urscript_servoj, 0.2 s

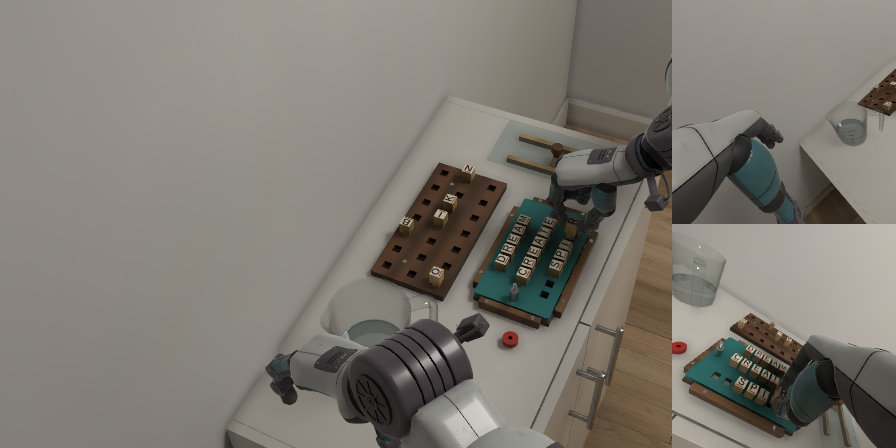R joints 131 41 -94 141 50 -87 93, 571 -10 76, 7 3 -100, 98 17 8, 4, tips 21 40 153, 24 73 155, 9 55 79. L joints 90 109 -30 115 101 -71 16, 537 570 307, 0 1 -100, -100 0 0, 119, tips 22 14 152, 30 -130 154, 6 -130 154. Torso joints 278. Camera 138 923 1242, 48 -45 -75, -76 -64 -9
servoj([2.2821, 0.7115, -1.6387, 2.4563, 0.8705, -1.5169, 1.6162]) # right
rq_move(247) # right
set_thumb([0.021, 0.040, 0.153]) # right
set_index([0.024, 0.073, 0.155]) # right
set_middle([0.009, 0.055, 0.079]) # right
servoj([1.5629, 1.8989, -0.5290, 2.0126, 1.7641, -1.2380, 0.2720]) # left
rq_move(0) # left
set_thumb([0.022, 0.014, 0.152]) # left
set_index([0.030, -0.130, 0.154]) # left
set_middle([0.006, -0.130, 0.154]) # left
set_torso([0.278])

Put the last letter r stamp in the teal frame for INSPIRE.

servoj([2.2716, 0.7057, -1.6485, 2.4537, 0.8578, -1.5226, 1.6153]) # right
rq_move(254) # right
set_thumb([0.023, 0.048, 0.151]) # right
set_index([0.025, 0.065, 0.152]) # right
servoj([1.5640, 1.8998, -0.5293, 2.0129, 1.7651, -1.2376, 0.2718]) # left
